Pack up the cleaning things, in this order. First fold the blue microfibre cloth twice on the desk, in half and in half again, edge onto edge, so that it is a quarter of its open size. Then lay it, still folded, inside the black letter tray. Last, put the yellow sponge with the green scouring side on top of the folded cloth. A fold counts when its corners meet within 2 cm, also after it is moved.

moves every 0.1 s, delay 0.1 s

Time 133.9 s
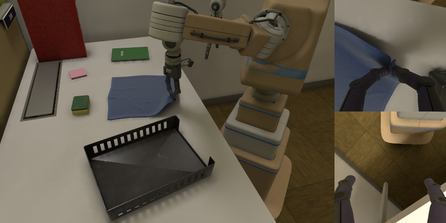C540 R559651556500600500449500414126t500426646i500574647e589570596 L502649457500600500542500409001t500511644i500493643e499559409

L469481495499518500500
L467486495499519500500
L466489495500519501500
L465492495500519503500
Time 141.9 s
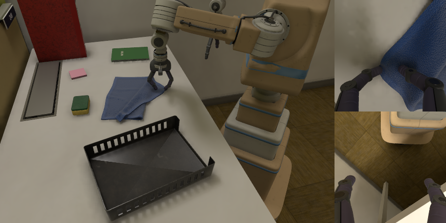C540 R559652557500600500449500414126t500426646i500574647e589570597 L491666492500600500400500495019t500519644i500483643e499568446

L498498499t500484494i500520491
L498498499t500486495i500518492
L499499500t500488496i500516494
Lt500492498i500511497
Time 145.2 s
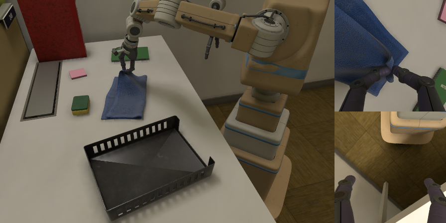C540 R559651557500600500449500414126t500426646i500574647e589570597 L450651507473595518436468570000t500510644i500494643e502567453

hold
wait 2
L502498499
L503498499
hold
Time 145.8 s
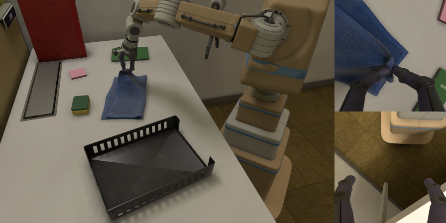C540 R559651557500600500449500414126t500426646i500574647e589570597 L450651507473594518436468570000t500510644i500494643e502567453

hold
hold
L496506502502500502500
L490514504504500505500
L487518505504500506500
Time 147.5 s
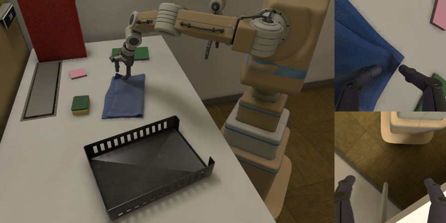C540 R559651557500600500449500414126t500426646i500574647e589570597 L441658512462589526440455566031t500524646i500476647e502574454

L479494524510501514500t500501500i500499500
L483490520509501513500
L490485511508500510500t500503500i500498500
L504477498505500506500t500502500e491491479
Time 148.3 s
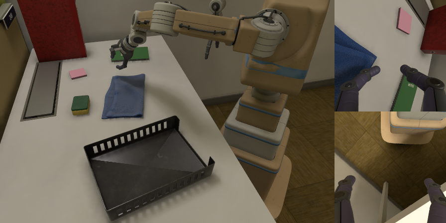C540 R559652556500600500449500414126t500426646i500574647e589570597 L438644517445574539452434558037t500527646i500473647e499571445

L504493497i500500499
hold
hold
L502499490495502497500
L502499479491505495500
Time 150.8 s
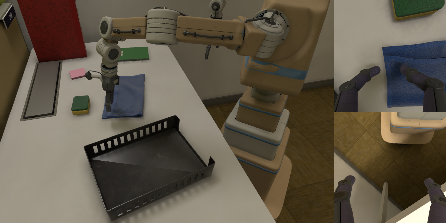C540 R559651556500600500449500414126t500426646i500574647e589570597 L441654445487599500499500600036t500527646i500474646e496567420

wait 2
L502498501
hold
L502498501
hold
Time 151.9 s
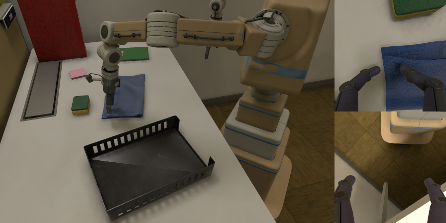C540 R559651556500600500449500414126t500426646i500574647e589570597 L442658445486599503498496600036t500527646i500474646e496569417

L502512500
hold
L502498501
L502498503t500499500
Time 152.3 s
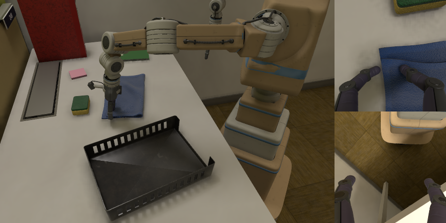C540 R559651556500600500449500414126t500426646i500574647e589570597 L442664445486599505498495600036t500527646i500474646e496573416

L501498504t500493498i500509498
L501498504t500495500i500504500
L502498503i500504500
L502498503t500496499i500506499
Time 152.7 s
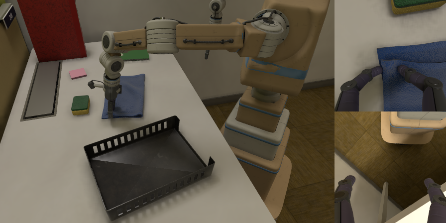C540 R559651556500600500449500414126t500426646i500574647e589570597 L442664447486599505498495600026t500522645i500479645e496573417

L502498503t500485494i500522492
L502498503t500476489i500534483
Lt500477489i500531483
Lt500485494i500520490
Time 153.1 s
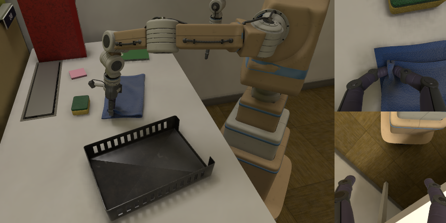C540 R559651556500600500449500414126t500426646i500574647e589570597 L442664448486599505498495600002t500511642i500492641e496573418

Lt500485494i500521490
Lt500484493i500523488
Lt500482491i500525486
Lt500480490i500527485
L502496500i500527484
L502489502i500528484
L502481503t500480489
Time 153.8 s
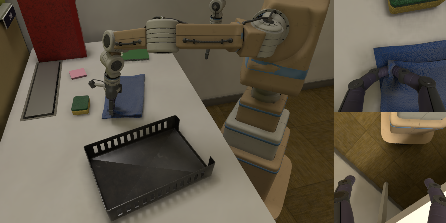C540 R559651556500600500449500414126t500426646i500574647e589570597 L442664448486599505498495600001t500510643i500492643e496573418

L502475504
L500473504t500479489
L497475504
L494481504
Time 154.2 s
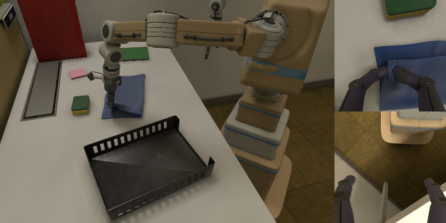C540 R559651556500600500449500414126t500426646i500574647e589570597 L442655449485599505498494600001t500510643i500492643e496568418

L496488503i500529483
hold
hold
hold
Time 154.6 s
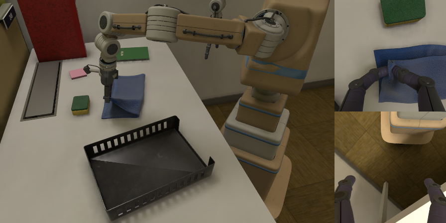C540 R559651556500600500449500414126t500426646i500574647e589570597 L440650450486599505498495600001t500510644i500492643e496566421

Li500529482
L501499500
L498506500
L496514500
L495518499
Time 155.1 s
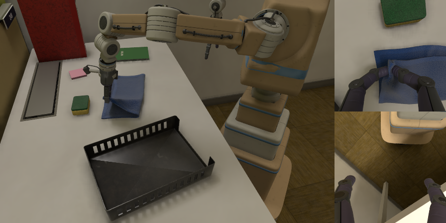C540 R559651556500600500449500414126t500426646i500574647e589570597 L439651450486599505498495600001t500510644i500492643e496567422

L495518500
L497517500
L499515500i500529483
L500508500t500487493i500519490
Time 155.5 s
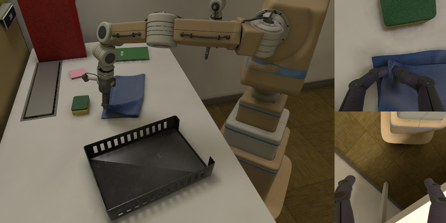C540 R559651556500600500449500414126t500426646i500574647e589570597 L436660450486599505498495600001t500510644i500492643e496573427

L502502500t500504500i500498500
Lt500516502i500483503
Lt500518502i500480503
Lt500515502i500482503
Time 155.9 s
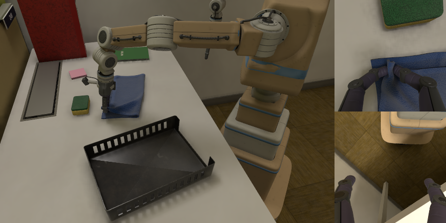C540 R559651556500600500449500414126t500426646i500574647e589570597 L436662450486599505498495600010t500515644i500489644e496575428

Lt500505501i500492501
hold
L502496500t500499500
L502487500
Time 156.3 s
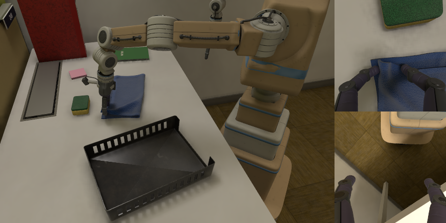C540 R559651556500600500449500414126t500426646i500574647e589570597 L436662450486599505498495600039t500528646i500472647e496575428

L503477502
L504471513500501502500
L505470526499503505500
L506480539499506508500
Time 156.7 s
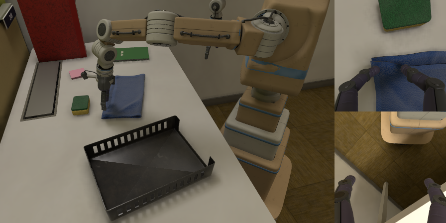C540 R559651556500600500449500414126t500426646i500574647e589570597 L436655452485599505499494600039t500528646i500472647e496570427

L506491547499507510500t500499500i500501500
L506498550499507510500
L506499553499508510500
L506499553499508510500
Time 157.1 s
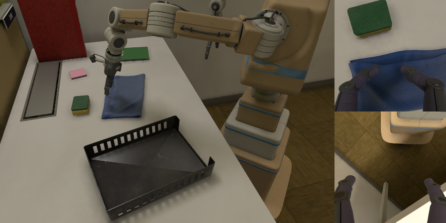C540 R559651556500600500449500414126t500426646i500574647e589570597 L437650470473596506508496600037t500527646i500473647e497567432

L506499554499508511500
L506499552499507511500
L505499551500507511500
L505499550500507510500
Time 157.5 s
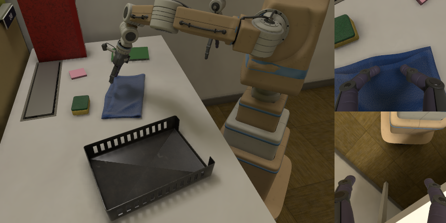C540 R559651556500600500449500414126t500426646i500574647e589570597 L439650492460591508519500598037t500527646i500473647e499568446

L505501548500507509500
L505506538499507509500
L504510525499506509500
L503507512500504506500
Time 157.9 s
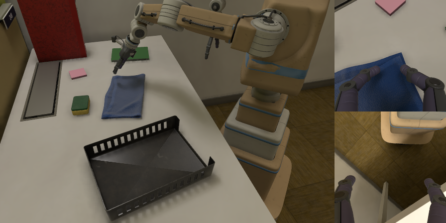C540 R559652557500600500449500414126t500426646i500574647e589570596 L441652512449585512529504596037t500527646i500473647e505573461

L501502503
L501499499
hold
hold
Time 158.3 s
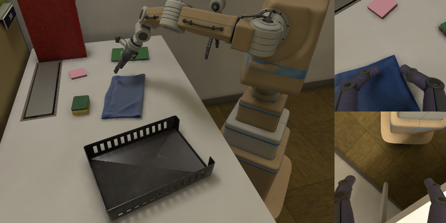C540 R559651557500600500449500414126t500426646i500574647e589570597 L441654515446583514532505595037t500527646i500473647e506575463

hold
L501498497
hold
L501499497
L501499498
hold
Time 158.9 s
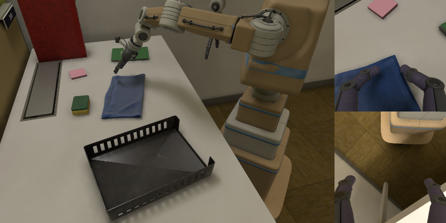C540 R559651557500600500449500414126t500426646i500574647e589570597 L441654515446583514532505595037t500527646i500473647e506574462

hold
L502509499
L502520500e504523506
L502524500
L501521499
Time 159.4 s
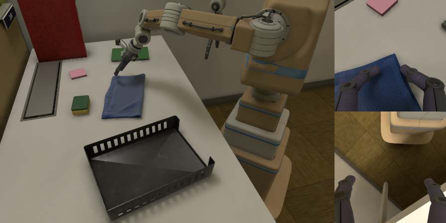C540 R559651557500600500449500414126t500426646i500574647e589570597 L441658515446583514532505595037t500527646i500473647e506578463

L501511499
L502504498
L502499497
L501498496t500499500
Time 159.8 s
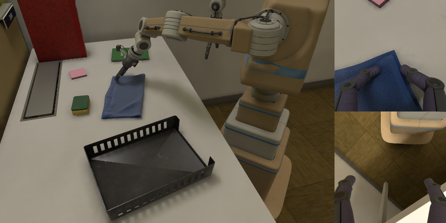C540 R559651557500600500449500414126t500426646i500574647e589570597 L440664515446583514532505595037t500527646i500473647e508583464

L500498496t500490497i500514496
L500498495t500481493i500527490
L501498495t500473489i500538482
L501498496t500478491i500530485
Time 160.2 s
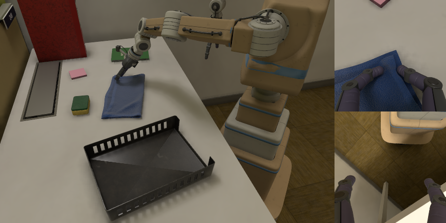C540 R559652557500600500449500414126t500426646i500574647e589570597 L440664514446583514532505595016t500517643i500485643e507583463

L501498496t500484494i500521490
L501498496t500487496i500517493
L501498497t500490497i500513495
Lt500494498i500509497
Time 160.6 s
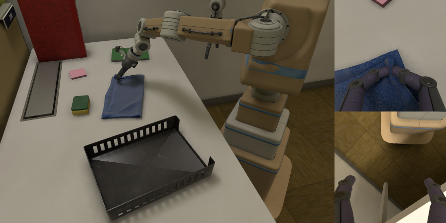C540 R559651557500600500449500414126t500426646i500574647e589570597 L440664513446583514532505595001t500510643i500493642e506582462

Lt500495498i500507498
Lt500495499i500506499
Lt500493498i500509497
Lt500484493i500520490
L502496499t500478488i500529482
L502487501t500478488
L503478505t500478488
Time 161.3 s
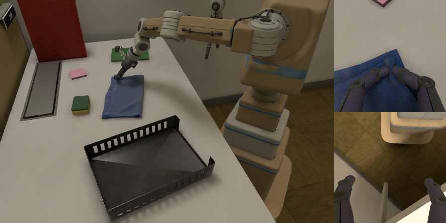C540 R559652557500600500449500414126t500426646i500574647e589570597 L440664513446583514532505595001t500510644i500493643e506582461

L502478510
L501484514
L502492511i500530482
L502496504
